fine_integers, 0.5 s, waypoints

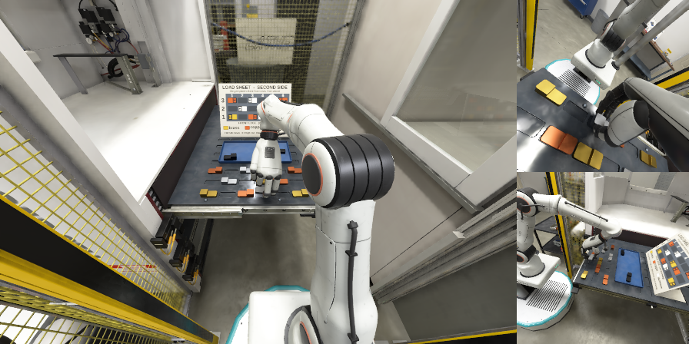R 497 118 55, 5 10 -99, -100 0 -5, 23, tips 21 45 176, 33 89 178, 9 90 177, -14 61 80, -31 59 72. Base. Head 0 42. Camera 25 157 562, 74 0 -67, 0 -100 0
49652,11803,5499,-21444,21436,566,2341,2121,4486,17605,3310,8937,17785,860,8975,17705,-1434,6111,7968,-3113,5935,7237,0,0,0,20,7316

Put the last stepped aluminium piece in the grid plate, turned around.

49553,11775,5120,-21449,21447,593,880,2495,7199,16698,3143,7489,17334,804,7801,17225,-1470,6120,7959,-3025,5900,7323,-10,-3,-1,22,7314
